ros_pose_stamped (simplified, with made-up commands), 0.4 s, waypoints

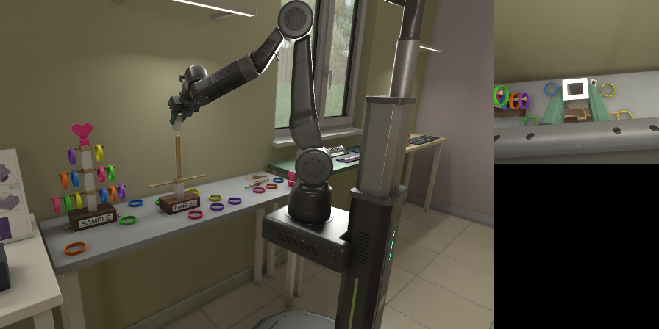R 582 157 368, 70 -10 -70, -15 -99 0, 28. Base. Camera -394 853 522, 63 -73 -27, -75 -66 3
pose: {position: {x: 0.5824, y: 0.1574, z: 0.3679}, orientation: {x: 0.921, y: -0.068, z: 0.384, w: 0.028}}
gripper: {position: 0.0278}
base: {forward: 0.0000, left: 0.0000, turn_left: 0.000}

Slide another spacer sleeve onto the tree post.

pose: {position: {x: 0.5800, y: 0.1573, z: 0.2340}, orientation: {x: 0.923, y: -0.068, z: 0.378, w: 0.028}}
gripper: {position: 0.0002}
